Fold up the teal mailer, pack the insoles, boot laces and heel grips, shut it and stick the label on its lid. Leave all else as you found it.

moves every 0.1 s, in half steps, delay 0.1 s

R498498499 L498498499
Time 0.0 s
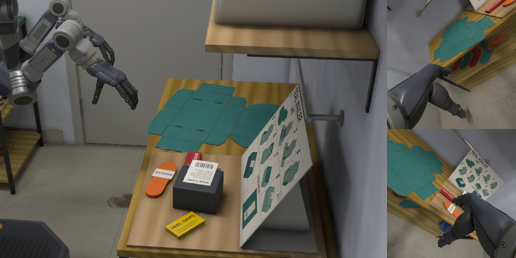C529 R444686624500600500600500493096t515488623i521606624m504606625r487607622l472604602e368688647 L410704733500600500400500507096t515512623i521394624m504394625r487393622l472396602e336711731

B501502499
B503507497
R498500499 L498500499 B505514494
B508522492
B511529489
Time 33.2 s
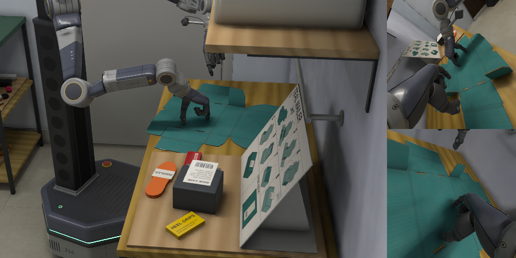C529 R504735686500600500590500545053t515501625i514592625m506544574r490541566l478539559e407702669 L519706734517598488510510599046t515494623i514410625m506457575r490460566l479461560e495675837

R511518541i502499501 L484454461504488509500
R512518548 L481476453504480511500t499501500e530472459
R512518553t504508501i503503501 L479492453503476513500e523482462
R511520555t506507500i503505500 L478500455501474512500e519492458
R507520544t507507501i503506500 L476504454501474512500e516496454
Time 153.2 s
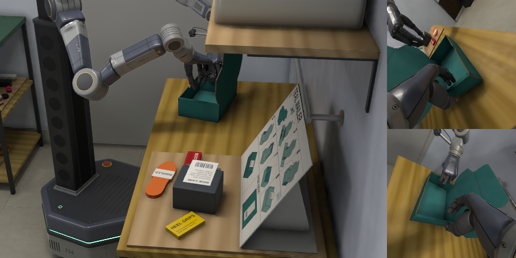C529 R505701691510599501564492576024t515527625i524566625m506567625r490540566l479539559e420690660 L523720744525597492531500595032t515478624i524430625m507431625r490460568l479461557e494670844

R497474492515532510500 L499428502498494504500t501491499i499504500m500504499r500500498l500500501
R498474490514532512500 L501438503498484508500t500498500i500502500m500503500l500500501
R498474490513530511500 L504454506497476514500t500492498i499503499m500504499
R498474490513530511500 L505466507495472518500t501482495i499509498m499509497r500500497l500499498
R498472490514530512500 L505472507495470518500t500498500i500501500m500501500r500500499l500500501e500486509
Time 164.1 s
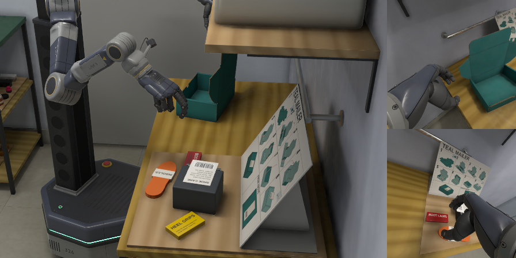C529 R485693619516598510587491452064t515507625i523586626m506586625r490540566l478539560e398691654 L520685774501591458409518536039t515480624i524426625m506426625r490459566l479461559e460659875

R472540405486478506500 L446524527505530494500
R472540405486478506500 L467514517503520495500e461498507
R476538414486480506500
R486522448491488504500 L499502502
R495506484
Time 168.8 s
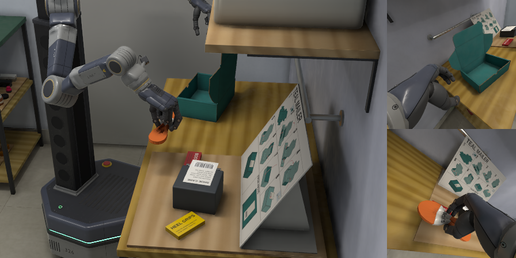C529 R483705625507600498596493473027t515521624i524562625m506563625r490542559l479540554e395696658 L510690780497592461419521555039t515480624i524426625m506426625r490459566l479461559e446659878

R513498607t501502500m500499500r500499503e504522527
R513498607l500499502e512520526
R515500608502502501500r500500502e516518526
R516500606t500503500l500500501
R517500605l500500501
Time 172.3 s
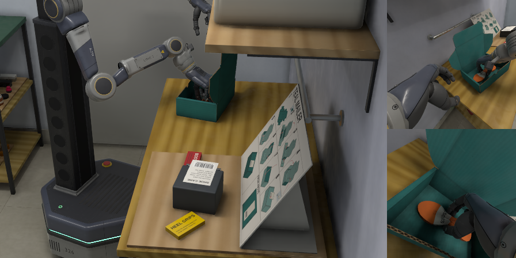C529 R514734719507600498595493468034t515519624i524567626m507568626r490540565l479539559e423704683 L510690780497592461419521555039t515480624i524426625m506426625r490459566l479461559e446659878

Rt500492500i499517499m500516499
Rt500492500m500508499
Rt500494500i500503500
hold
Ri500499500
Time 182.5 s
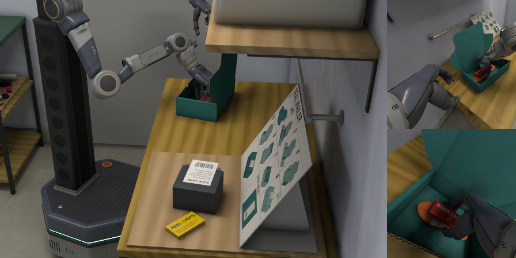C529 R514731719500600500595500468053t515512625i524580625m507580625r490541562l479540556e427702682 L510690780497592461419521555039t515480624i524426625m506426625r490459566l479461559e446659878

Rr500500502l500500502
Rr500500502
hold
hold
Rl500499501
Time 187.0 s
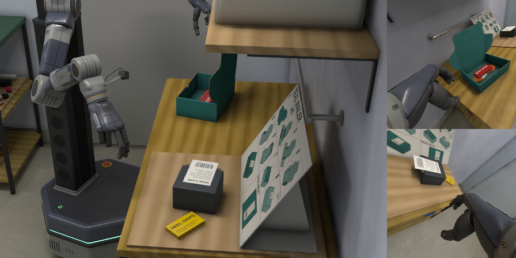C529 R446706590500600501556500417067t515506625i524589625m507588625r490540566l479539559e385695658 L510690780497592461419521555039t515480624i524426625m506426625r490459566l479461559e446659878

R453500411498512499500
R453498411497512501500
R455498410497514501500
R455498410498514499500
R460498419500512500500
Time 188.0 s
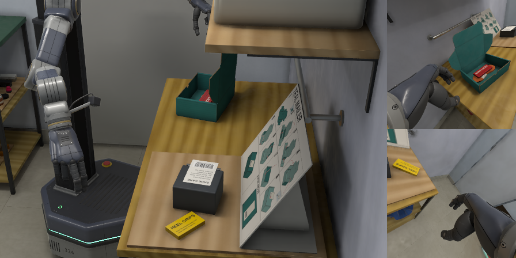C529 R428706553500600501541501409068t515506625i524589625m507588625r490540566l479539559e387677644 L510690780497592461419521555039t515480624i524426625m506426625r490459566l479461559e446659878

hold
hold
R500498504
hold
hold
hold
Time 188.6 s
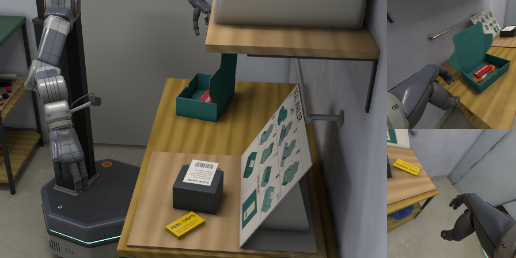C529 R428706553500600501541500409068t515506625i524589625m507588625r490540566l479539559e387677645 L510690780497592461419521555039t515480624i524426625m506426625r490459566l479461559e446659878

B501496505
B502487518
B505475535
R498504495500500500500 B507464549
B509457559
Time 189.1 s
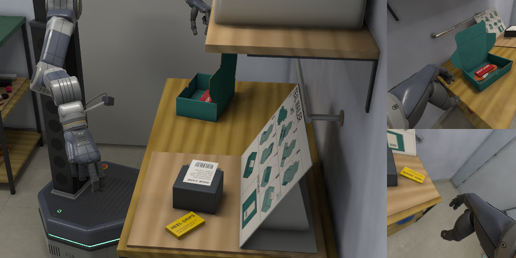C529 R446705549500600500549500413068t515506625i524589625m507588625r490540566l479539559e396677635 L506691782501592460414521547039t515480624i524426625m506426625r490459566l479461559e433659873

B510453564
B511454565
B510458559
B507466549
B505475535
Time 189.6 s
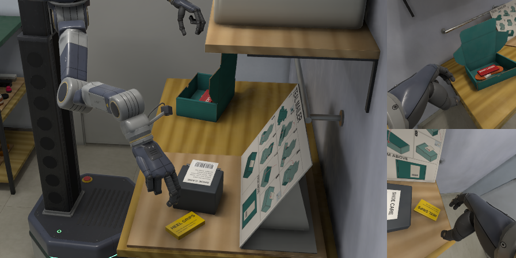C529 R491707540500600501568501426068t515506625i524589625m507588625r490540566l479539559e423677614 L497690781510592462406521526039t515480624i524426625m506426625r490459566l479461559e404659854

B503487518
hold
hold
hold
hold
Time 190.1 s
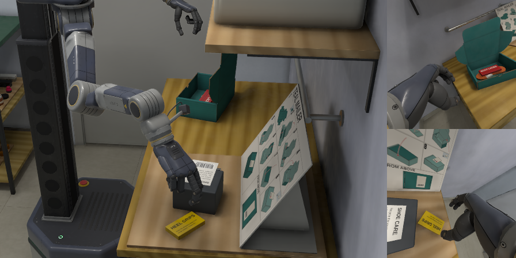C529 R497705541500600500570500429068t515506625i524589625m507588625r490540566l479539559e426677612 L495690782511592462405521523039t515480624i524426625m506426625r490459566l479461559e400659851

hold
hold
hold
hold
hold
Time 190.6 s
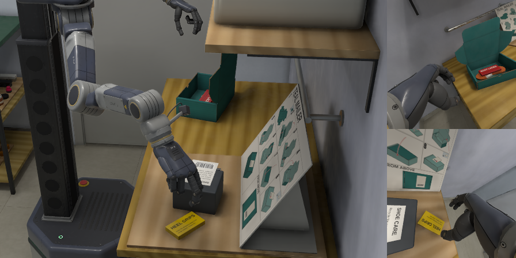C529 R497706541500600500570500429068t515506625i524589625m507588625r490540566l479539559e427677612 L495690782511592462405521523039t515480624i524426625m506426625r490459566l479461559e400659851

R498504504
R501542507
R504582513
R504600513
R502598510t500504500i500496500m499496500
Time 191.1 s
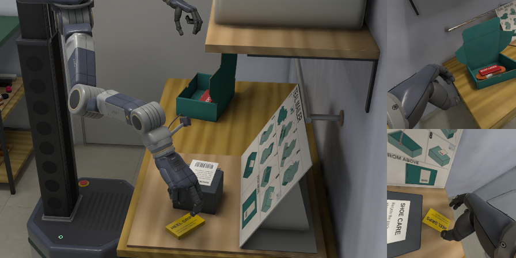C529 R497718542500600501570500429068t515506625i524589625m507588625r490540566l479539559e426681614 L495690782511592462405521523039t515480624i524426625m506426625r490459566l479461559e400659851

R499574506t500512500i500488500m499488500
R498544504i500488500m500488500
R497518501t500511500i500488500m500488500
Rt500499500i500498500m500499500
Rt500503500m500499500r500500499l500500499
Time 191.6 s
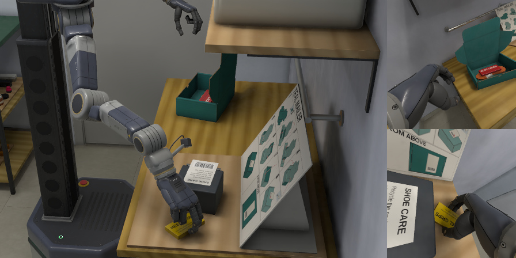C529 R498732543500600500570500429050t515513625i524578626m506578626r490540566l479539559e427687618 L495690782511592462405521523039t515480624i524426625m506426625r490459566l479461559e400659851

Rm500499499r500500497l500500498
Rt500504499l500500497
Rr500500497
R496500503r500501498l500501498
R497488501r500501498
R497470501
R499432502
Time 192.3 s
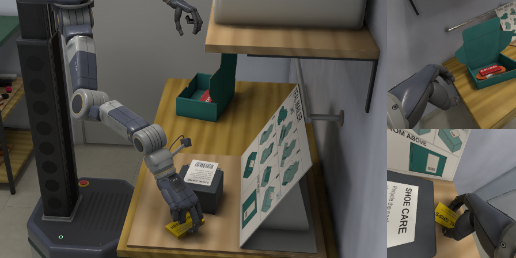C529 R498731543500600500570500429050t515514624i524579625m506579625r490541561l478540555e427686618 L495690782511592462405521523039t515480624i524426625m506426625r490459566l479461559e400659851

R499404502e496474480
R497396505e496470478
R498404513e498474481
R498424530500498500500
R498446553500496500500
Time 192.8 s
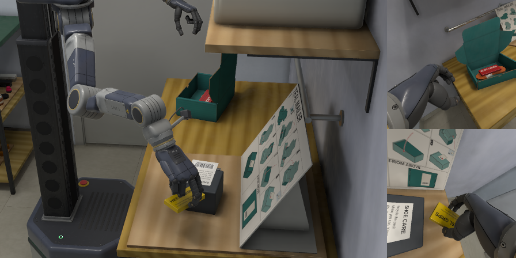C529 R498707545500600500570500429050t515514624i524579625m506579625r490541561l478540555e425681614 L495690782511592462405521523039t515480624i524426625m506426625r490459566l479461559e400660851

R497472577500494500500
R495488594500492500500
R495496603502492501500
R496500606502492501500e484540532
R498502606502492501500e484536532
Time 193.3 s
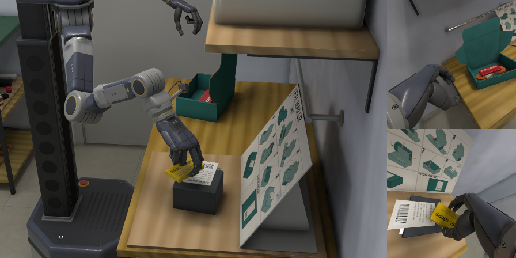C529 R497701568500600499574499433050t515514624i524579625m506579625r490541561l478540555e421692621 L495690782511592462405521523039t515480624i524426625m506426625r490459566l479461559e400659851

R496502606502492501500e490534533
R496500606502492501500e494532535
R496500606502492501500e496530534
R498500606500492500500e497528532
R498502606500492500500
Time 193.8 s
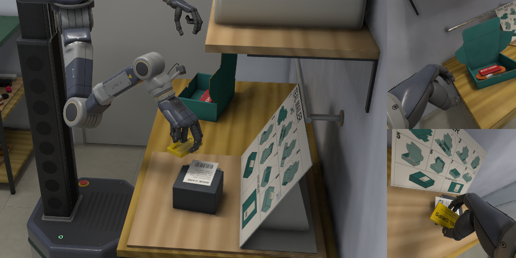C529 R497701597500600499579500438050t515514624i524579625m506579625r490541561l478540555e418701631 L495690782511592462405521523039t515480624i524426625m506426625r490459566l479461559e400659851

R496502606502492501500
R494502605502490501500
R494502605502490501500
R494502605502492501500t501504500i499497500m500497500e505512525
R495504603502492501500e507510521
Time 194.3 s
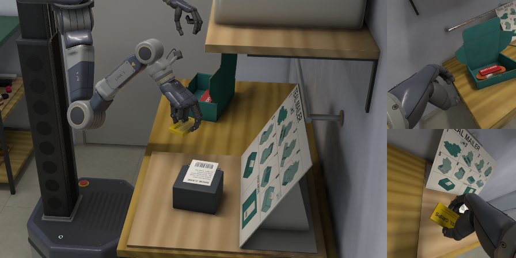C529 R496702627500600500584500445050t515514624i524579625m506579625r490541561l478540555e419706640 L495690782511592462405521523039t515480624i524426625m506426625r490459566l479461559e400659851

R494504602500492500500e511510523
R494504602500492500500
R493504604502492501500
R493504604502492501500
R495506603500492500500
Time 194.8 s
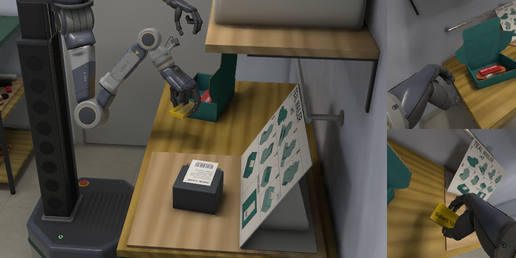C529 R495703655500600500587500451050t516514624i523578626m506578626r490541561l478540555e424709646 L495690782511592462405521523039t515480624i524426625m506426625r490459566l479461559e400659851

R503506600500492500500e540494509
R511506599502492501500e552488508
R519508597502492501500e560484514
R528508597500492500500e563482521
R533508595500492500500e567480527
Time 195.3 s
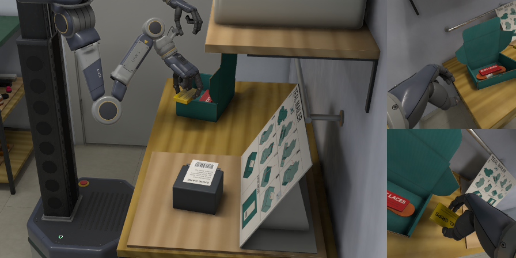C529 R497705680500600500590500457050t516514624i523578626m506578626r490541561l478540555e435707649 L495690782511592462405521523039t515480624i524426625m506426625r490459566l479461559e400659851

R536510594503492499500e563478534
R537510595503492499500
R536508594501492498500
R535508596500492500500
R534510589500492500500
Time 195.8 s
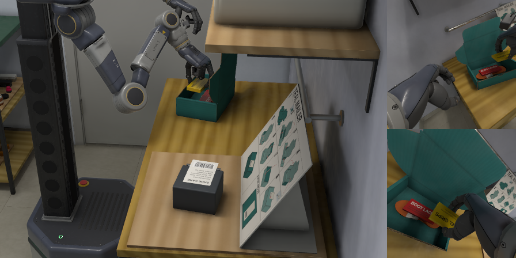C529 R508708710500600499594500465050t516514624i523578626m506578626r490541561l478540555e455699663 L495690782511592462405521523039t515480624i524426625m506426625r490459566l479461559e400659851

R520506553t499505500i500498500
R504500515503498499500
hold
hold
hold
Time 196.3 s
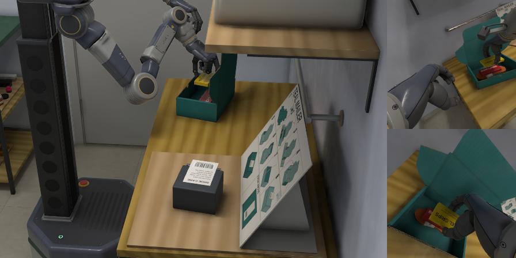C529 R512709720500600500595500468049t515514624i524578626m506578626r490541561l478540555e458697667 L495690782511592462405521523039t515480624i524426625m506426625r490459566l479461559e400659851

hold
R499500497
hold
R498498495
hold
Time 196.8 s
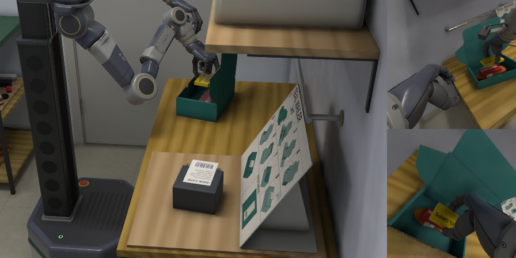C529 R512709719500600500595500468049t515514625i524578626m506578626r490541561l478540555e458697666 L495690782511592462405521523039t515480624i524426625m506426625r490459566l479461559e400659851

hold
hold
R504526497e491504491
R510552494e480514486
R508562493
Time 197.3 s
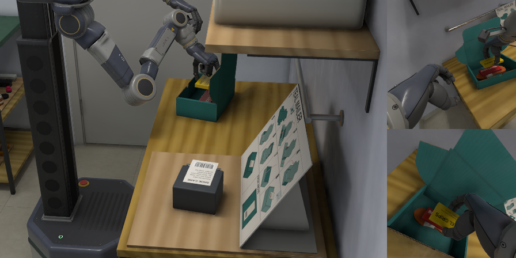C529 R513715719499600500595500468049t515514625i524578626m506578626r490541561l478540555e456699665 L495690782511592462405521523039t515480624i524426625m506426625r490459566l479461559e400659851

R502560496
R498550499
R498538499t501503500
R498520499t500501500i500499500m500499500
Rt500499500i500501500m500501500
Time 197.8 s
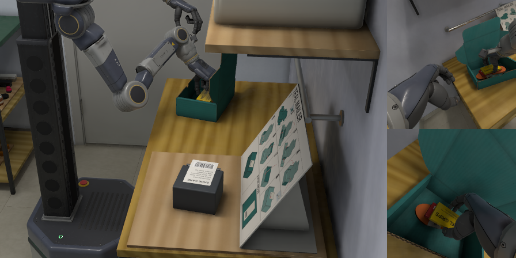C529 R514727718500600500595500468050t515514625i524578626m506578626r490541561l478540555e450703664 L495690782511592462405521523039t515480624i524426625m506426625r490459566l479461559e400659851

Rt500498500i500503500m500503500
Rt500497500i500504500m500504500
Rt500495500i500505500m500504500
Ri500505500m500506500r500500502l500500502
Rm500504500r500499503
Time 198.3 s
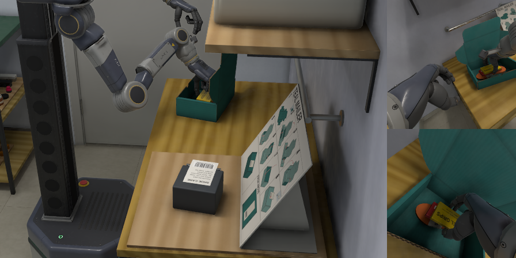C529 R514727719500600500595500468060t515509625i524584626m506583626r490541561l478540556e450703664 L495690782511592462405521523039t515480624i524426625m506426625r490459566l479461559e400659851

hold
Rr500500502l500500502
R499500497r500500502
hold
Rl500499501
Rl501499501
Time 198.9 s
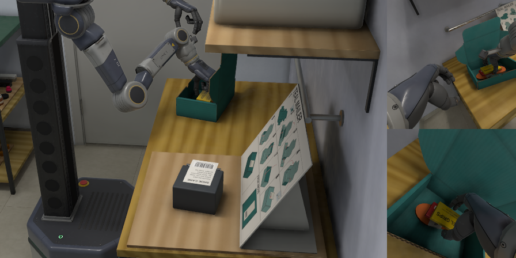C529 R514727718500600500595500468063t515508625i524585626m506586626r490540565l478539559e450703664 L495690782511592462405521523039t515480624i524426625m506426625r490459566l479461559e400659851

hold
R496496498r500500501
R496478498
R498456499
R497432501
R490418502e541468507
R474418507e539470511
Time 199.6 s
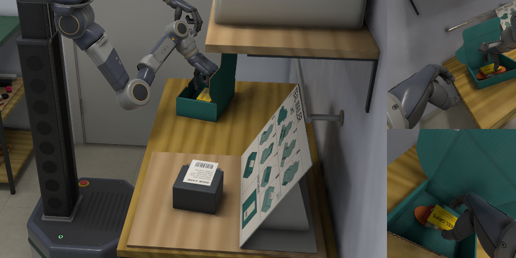C529 R514716719500600500595500468063t515508625i524586626m506586626r490540566l479539560e456699665 L495690782511592462405521523039t515480624i524426625m506426625r490459566l479461559e400659851

R462432510e530478515
R471460508
hold
R498498499500500500500
hold
